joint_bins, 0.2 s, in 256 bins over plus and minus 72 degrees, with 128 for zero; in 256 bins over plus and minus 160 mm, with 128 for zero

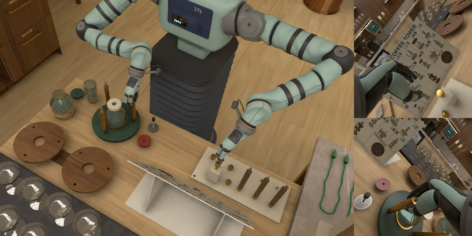R joints 45 39 -67 130 56 -117 122, 357 -71 149, -1 1 -100, 100 7 -1, 10, tips 13 27 104, 19 50 105, 3 49 105. L joints 37 98 -51 123 73 -44 54, 421 357 230, 0 0 -100, -98 21 0, 30, tips 10 -18 104, 17 -61 106, 3 -61 105. Torso joints 310. Base. Camera 1004 438 1115, -56 -26 -79, -51 85 8

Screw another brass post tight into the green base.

127 125 129 127 131 120 136 0 128 128 128 128 128 128 128 128 128 128 128 128 128 128 128 128 95 128 128 128 128 128 128 128 128 128 128 128 128 128
